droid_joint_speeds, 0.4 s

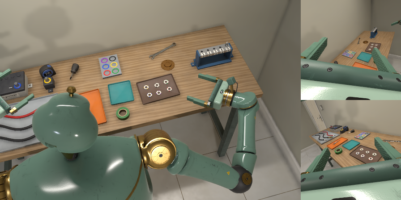R joints -34 47 58 103 -62 87 -103, 342 -474 213, 66 74 -7, 75 -67 2, 110. L joints 36 51 4 140 -109 62 -38, 423 162 380, 55 -83 -7, -78 -48 -40, 110. Torso joints 307. Base. Camera -303 -169 1186, 55 -10 -83, -26 -97 -6

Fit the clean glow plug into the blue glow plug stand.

[0.00, 0.00, 0.00, 0.00, 0.00, 0.00, 0.00, 0.00, 0.00, 0.00, 0.01, 0.00, 0.00, 0.00, 0.00, 0.00, 0.000, 0.054, -0.188, 0.158]
